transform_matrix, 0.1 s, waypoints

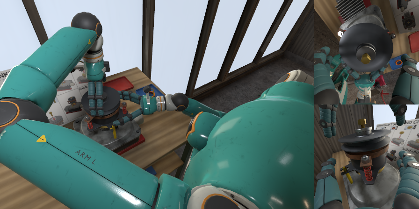R 466 64 212, 66 75 -9, 74 -67 -10, 126, tips 0 -82 142, 12 80 143, -12 80 143. L 503 101 274, -1 1 -100, 74 -67 -1, 126, tips 0 89 137, 12 -88 138, -12 -87 139. Base. Camera 72 326 708, 44 -55 -71, -74 -67 7
right matrix: 0.137 0.739 0.660 0.466 0.003 -0.666 0.746 0.064 0.991 -0.100 -0.093 0.212; gripper: 0.126; thumb: 0.000 -0.082 0.142; index: 0.012 0.080 0.143; middle: -0.012 0.080 0.143
left matrix: 0.674 0.739 -0.007 0.503 0.739 -0.674 0.006 0.101 0.000 -0.009 -1.000 0.274; gripper: 0.126; thumb: 0.000 0.089 0.137; index: 0.012 -0.088 0.138; middle: -0.012 -0.087 0.139
base: 0.000 0.000 0.000

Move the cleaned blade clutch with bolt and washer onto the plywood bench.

right matrix: 0.140 0.763 0.631 0.491 0.009 -0.639 0.769 0.088 0.990 -0.102 -0.096 0.210; thumb: 0.000 -0.081 0.142
left matrix: 0.667 0.745 -0.013 0.502 0.745 -0.667 -0.001 0.102 -0.009 -0.009 -1.000 0.252; thumb: 0.000 0.083 0.141; index: 0.012 -0.084 0.140; middle: -0.012 -0.082 0.141
base: 0.001 0.000 0.000
